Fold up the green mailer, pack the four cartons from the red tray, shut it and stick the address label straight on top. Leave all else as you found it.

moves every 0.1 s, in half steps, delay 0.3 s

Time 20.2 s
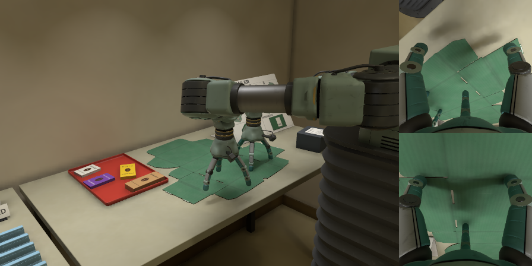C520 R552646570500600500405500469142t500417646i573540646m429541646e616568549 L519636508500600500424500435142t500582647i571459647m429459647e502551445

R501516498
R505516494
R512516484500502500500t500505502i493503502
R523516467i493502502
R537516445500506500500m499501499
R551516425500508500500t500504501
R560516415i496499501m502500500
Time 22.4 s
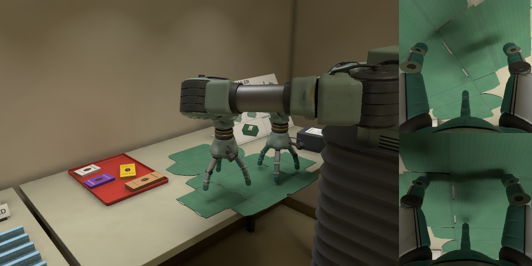C520 R571643540500600500403500478142t500421647i572537647m430541647e634561560 L519636508500600500424500435142t500582647i571459647m429459647e502551445

R491538511
R496534505
hold
hold
Ri498501501
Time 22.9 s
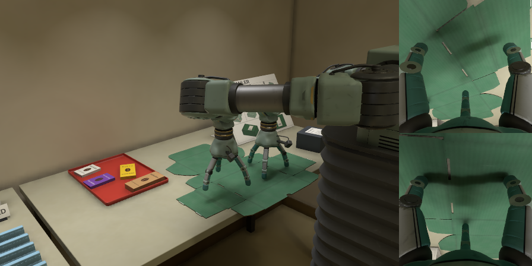C520 R562645549500600500403500478142t500418647i572541646m429541647e629564557 L519636508500600500424500435142t500582647i571459647m429459647e502551445

hold
Rt500502501
R503514500i497502500
hold
R507516495t500503501i496502500m500501499
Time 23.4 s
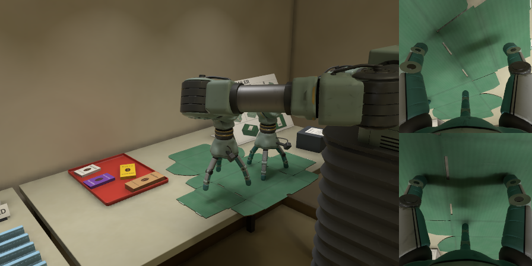C520 R562646549500600500402500478142t500417646i573540647m429540647e629565557 L519636508500600500424500435142t500582647i571459647m429459647e502551445

R516516485t500504502
R523516473i496502501m501502499
R531516461
R535516453500500500500m502501501
R536516452t500503501
R536516452i499497502
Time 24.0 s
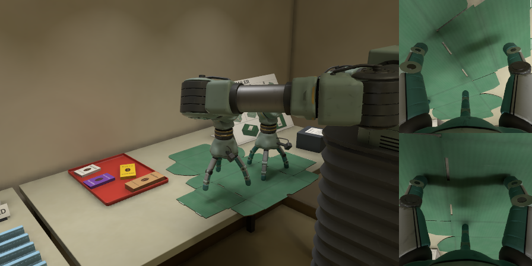C520 R563646548500600500403500477142t500417646i570543646m428541646e629564557 L519636508500600500424500435142t500582647i571459647m429459647e502551445

R533516455t500503501m503499502
R530506462
R521490476i499495502m504498502
R513476490502502501500i499494502
R507466501502508501500i500494501m504497502
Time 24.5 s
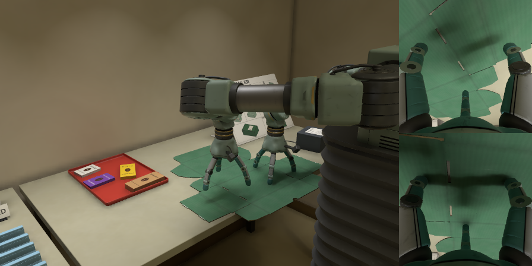C520 R568646540500600500403500477142t500418647i570545646m427543646e632564558 L519636508500600500424500435142t500582647i571459647m429459647e502551445

R502472507502510501500t500499500i501497500m500499500
R499494507t500498499i502501499m498500499
R498518506
R495536506
R496534505
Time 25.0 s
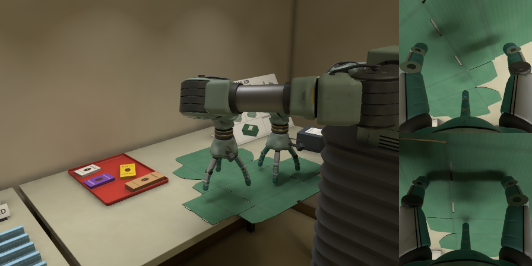C520 R570642538500600501402500480142t500420648i569539648m431540648e634561560 L519636508500600500424500435142t500582647i571459647m429459647e502551445

hold
R503514500
hold
Ri498502500
Rt500502501
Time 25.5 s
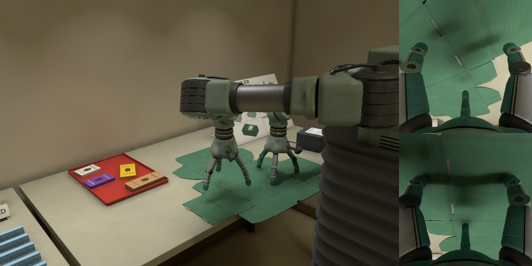C520 R569646539500600500402500482142t500417646i572540647m429540647e633564559 L519636508500600500424500435142t500582647i571459647m429459647e502550445

hold
Ri497502500m499502500
R507514495500498500500
R513514488500496500500t500503502i497503501
R520514480500494500500
R525514471500494500500
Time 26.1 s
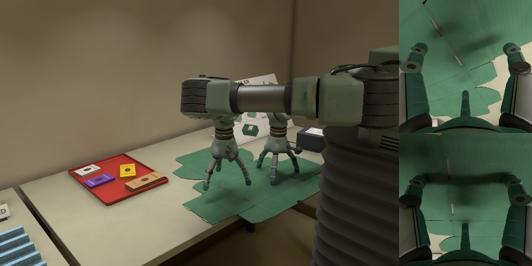C520 R569646539500600500402500482142t500417646i572540646m429540647e633564559 L519636508500600500424500435142t500582647i571459647m429459647e502551445

R525516471500494500500t500502501m502501500
R520516477t500502500i500499500
Ri501498500
Rt500501500m503500501
Ri501497500
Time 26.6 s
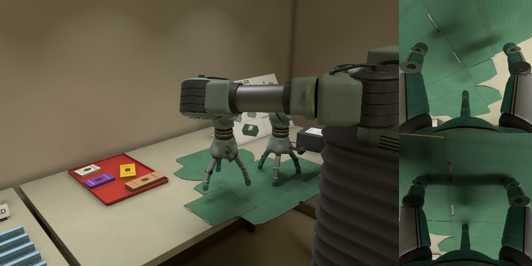C520 R571646536500600500402500478142t500419647i569544647m427542646e634563559 L519636508500600500424500435142t500582647i571459647m429459647e502551445

Ri502496500
R507508492t500509500i495492500m509495501 L503498505
R501494490t500512500i491490501m512493501 L507500516
R493480496t500513501i490490501m511493501 L512502529500502500500
R485470508499496502500t500511501i489491501m511493501 L514504536500504500500
R481466528498486506500t500507500i490494500m510494500 L516506537
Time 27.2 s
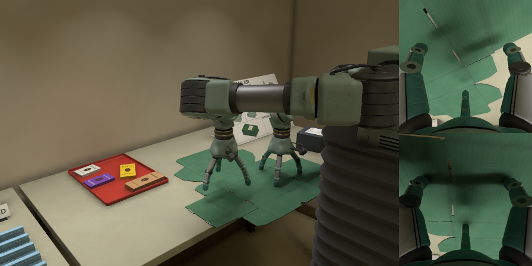C520 R572646535500600500403500478142t500420646i568543646m430541646e634563559 L519636509500600500424500435142t500582647i571459647m429459647e502551445

R480470551495474509500i490494500m510494500 L517510536502504501500
R484476571492466512500t500504500i496498500m509495500 L523516535
R489480586492462512500t500505500i496497500m504498500 L531522535
R494482593493460515500t500507500m503498500 L534528531
R494484595494460516500i487492500m512493500 L529530525
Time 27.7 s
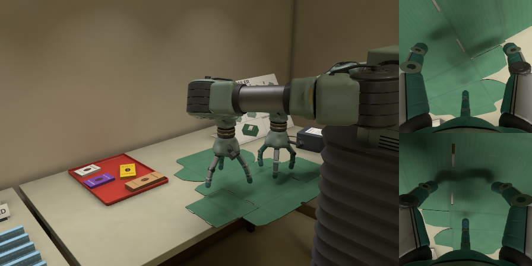C520 R568641540497600498405497468107t500436647i552530647m448530647e634561560 L522638516500600500423500437142t500582647i571459647m429459647e506553452

R497488587495462515500t500500499i499500500m501499500 L523530517
R497496574497468513500t500499500i499500500m501499500 L513528509
R500506552499478510500t500502500i505503500m495503500 L506526502
R502518531500488506500 L501526498
R505520512t500502500i502501500 L501522496
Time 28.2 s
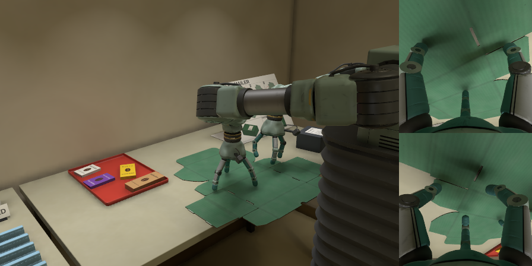C520 R567638558490599491417486446090t500442647i544525647m457525647e641563562 L527644522500600500422500437142t500582647i571459647m429459647e511558459

R505512507
R505506504 Li498500501
R503502505
R503500503 Lt500498501
Li497499501
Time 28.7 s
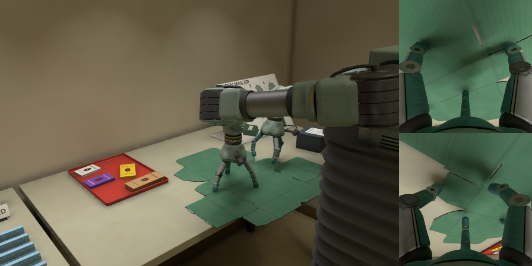C520 R567641566486598489424483438096t500444647i548528647m452528647e643567561 L528646523500600500423500437142t500583646i572459646m429459647e512560460

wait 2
Lt500497501i496499501
L502522494
hold
Li495499502
hold
Lt500496502
Li495499502
Lm500499500
Li494499502
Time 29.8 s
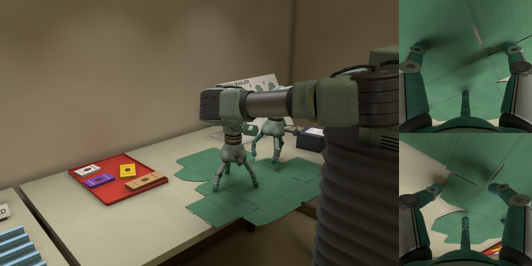C520 R568642566486599489424483438096t500444647i548528647m452528647e643567561 L528646523500600500423500437142t500583646i572459646m429459646e512560460

hold
R500500500
Lt500496501
hold
Lt500495502i493499502
Lt500495502
Li493500502
R498500499
R500510497
R500518494
R495520490
R488512487 Li492500502
R483506486 Lt500494502
R482506484
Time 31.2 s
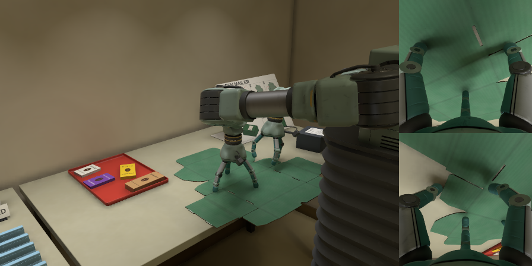C520 R568643566486599489424483438096t500444647i548528647m452528647e643568561 L528646523500600500422500437142t500583646i572459646m429459646e513560460

R486504485t500503501 Li492501503m501499501
R491502489t500506501
R494498492t500508501
R495496493t500510501
R495494493t500511500 Li491502503
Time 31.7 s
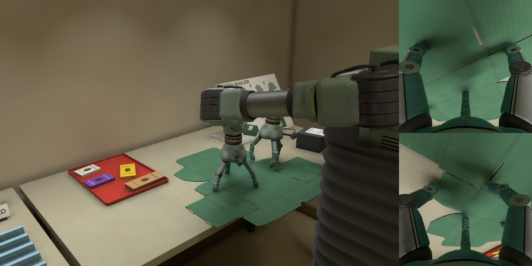C520 R565644564488599491423484438100t500438646i548528647m452528647e640568560 L528646523500600500422500437142t500582646i572458646m428459646e513560460

R495490496t500511500
R497486497 Li491502504
R495478496
R492470493 Lm501500500
R489462491t500508500 Lt500493503
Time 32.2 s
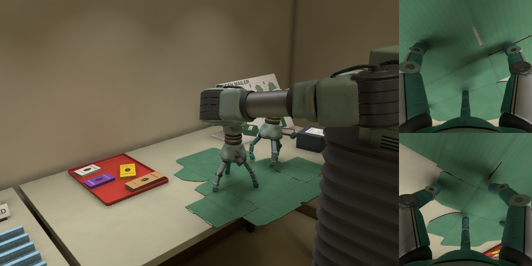C520 R565644564487599490424484438097t500442647i548528647m452528647e640568560 L528646523500600500422500437142t500582646i572458646m429459647e512560460

R483456486 Li490502503
R479450482t500509500 Lm502500500
R471450475t500509499
R465452470t500510499 L501522496
R458458464
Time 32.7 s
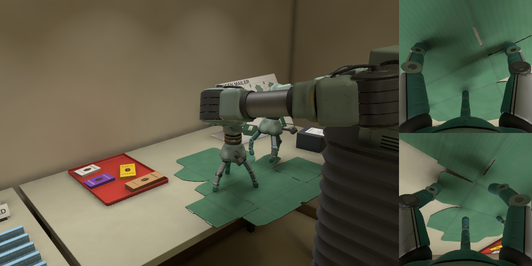C520 R564638563487599490423484438097t500443647i548528647m452528647e640565561 L528646523500600500422500437142t500583647i572459647m429459647e512560460

R456466462t500511500
R459474465
R468482473495500503500
R492480493493500508500t500510500 Li489503504
R520478514490500512500 Lt500492502m503500501
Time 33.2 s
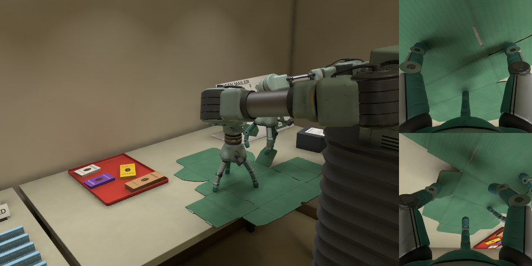C520 R558628558487599491423484438096t500443646i548528647m452528647e635559560 L528646523500600500422500437142t500583647i572459646m428459646e513560460

R550486540483500520500t500501501
R569502554477500527500t500493501
R576528562470500535500t500492501
R568550562468500541500t500494500 Lm503501502
R547566559468500541500 Li488504504
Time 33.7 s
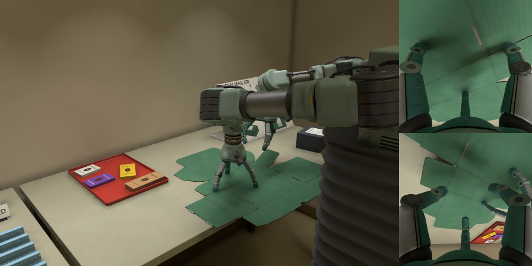C520 R558623558482597486424477439090t500453646i548528647m452528647e638558562 L527646523500600500423500437142t500582646i572458646m429458646e513560460

R527574552470500538500
R510556535479500527500t500499500
R503530515 Li488504504m503501501
hold
Lt500492503
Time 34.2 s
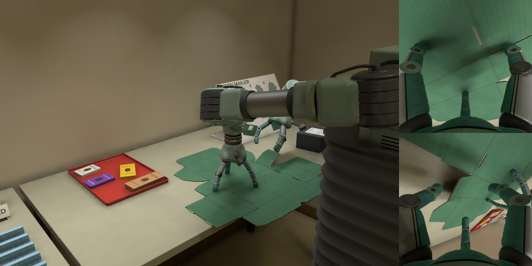C520 R570633570457583465435445448095t500445647i548528647m452528647e658573562 L528646523500600500422500437142t500582646i572458646m429459646e512560460

hold
R497498497 Li487504504
R480500486497500503500
R462498470496500505500 Lm504501502
R449486461496500505500e469500497 Li487505505
